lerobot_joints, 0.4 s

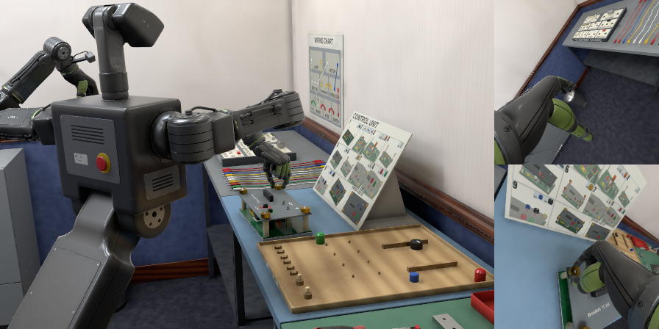R joints 94 8 -107 76 72 -103 137, 540 -84 82, 0 0 -100, 35 -94 0, 8, tips 14 31 123, 15 63 125, 7 45 63, -10 43 56, -22 42 51. L joints 107 104 -64 117 86 -99 30, 300 501 321, -1 0 -100, -94 -35 1, 96, tips 15 12 123, 21 -106 124, 4 -106 125, -13 -107 122, -28 -104 102. Torso joints 358. Base. Camera -821 -1066 579, 75 61 -25, 62 -78 -5
{"right_j1.pos": 93.6, "right_j2.pos": 8.0, "right_j3.pos": -106.7, "right_j4.pos": 76.1, "right_j5.pos": 72.2, "right_j6.pos": -102.5, "right_j7.pos": 136.9, "right_grip.pos": 8, "right_thumb_x.pos": 14.5, "right_thumb_y.pos": 31.0, "right_thumb_z.pos": 123.5, "right_index_x.pos": 15.2, "right_index_y.pos": 63.3, "right_index_z.pos": 124.8, "right_middle_x.pos": 6.9, "right_middle_y.pos": 44.9, "right_middle_z.pos": 62.5, "right_ring_x.pos": -10.3, "right_ring_y.pos": 43.0, "right_ring_z.pos": 55.7, "right_little_x.pos": -22.0, "right_little_y.pos": 42.1, "right_little_z.pos": 50.9, "left_j1.pos": 107.4, "left_j2.pos": 104.0, "left_j3.pos": -63.9, "left_j4.pos": 117.2, "left_j5.pos": 86.2, "left_j6.pos": -98.9, "left_j7.pos": 29.5, "left_grip.pos": 100, "left_thumb_x.pos": 15.1, "left_thumb_y.pos": 12.0, "left_thumb_z.pos": 123.1, "left_index_x.pos": 21.1, "left_index_y.pos": -105.7, "left_index_z.pos": 124.2, "left_middle_x.pos": 4.0, "left_middle_y.pos": -106.2, "left_middle_z.pos": 125.3, "left_ring_x.pos": -12.5, "left_ring_y.pos": -106.9, "left_ring_z.pos": 121.5, "left_little_x.pos": -28.1, "left_little_y.pos": -104.4, "left_little_z.pos": 102.2, "t1.pos": 357.6, "forward.pos": 0.0, "left.pos": 0.0, "turn_left.pos": 0.0}

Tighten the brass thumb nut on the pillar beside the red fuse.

{"right_j1.pos": 92.6, "right_j2.pos": 6.3, "right_j3.pos": -105.4, "right_j4.pos": 71.8, "right_j5.pos": 74.2, "right_j6.pos": -105.5, "right_j7.pos": 141.4, "right_grip.pos": 0, "right_thumb_x.pos": 23.4, "right_thumb_y.pos": 63.0, "right_thumb_z.pos": 109.5, "right_index_x.pos": 21.2, "right_index_y.pos": 33.3, "right_index_z.pos": 110.8, "right_middle_x.pos": 6.9, "right_middle_y.pos": 45.0, "right_middle_z.pos": 62.5, "right_ring_x.pos": -10.7, "right_ring_y.pos": 42.4, "right_ring_z.pos": 56.1, "right_little_x.pos": -21.2, "right_little_y.pos": 41.3, "right_little_z.pos": 51.6, "left_j1.pos": 107.4, "left_j2.pos": 104.1, "left_j3.pos": -63.9, "left_j4.pos": 117.2, "left_j5.pos": 86.2, "left_j6.pos": -98.9, "left_j7.pos": 29.5, "left_grip.pos": 100, "left_thumb_x.pos": 15.1, "left_thumb_y.pos": 12.0, "left_thumb_z.pos": 123.1, "left_index_x.pos": 21.1, "left_index_y.pos": -105.6, "left_index_z.pos": 124.2, "left_middle_x.pos": 4.0, "left_middle_y.pos": -106.2, "left_middle_z.pos": 125.3, "left_ring_x.pos": -12.5, "left_ring_y.pos": -106.9, "left_ring_z.pos": 121.5, "left_little_x.pos": -28.1, "left_little_y.pos": -104.4, "left_little_z.pos": 102.2, "t1.pos": 357.6, "forward.pos": 0.1, "left.pos": 0.0, "turn_left.pos": 0.0}
